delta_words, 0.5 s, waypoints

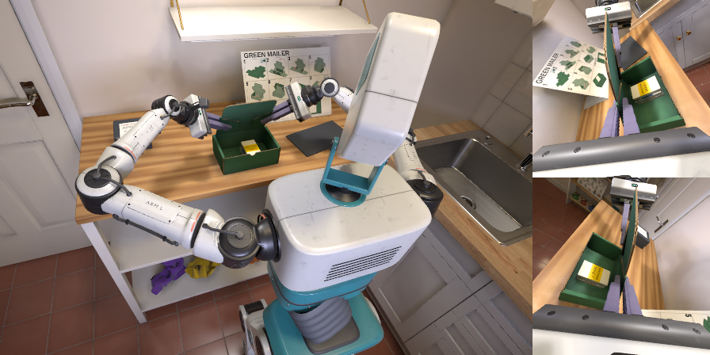R 50 621 918, -82 57 -1, -34 -47 81, 7. L -83 621 863, 59 57 57, 33 47 -82, 8. Base. Camera 767, 7 71 70, 100 -9 0

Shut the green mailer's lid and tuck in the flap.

R right 6 down 10 near 13 tipaway 11 tipleft 5 close 3 L right 5 down 10 near 12 tipaway 11 tipleft 4 close 3 B500500500
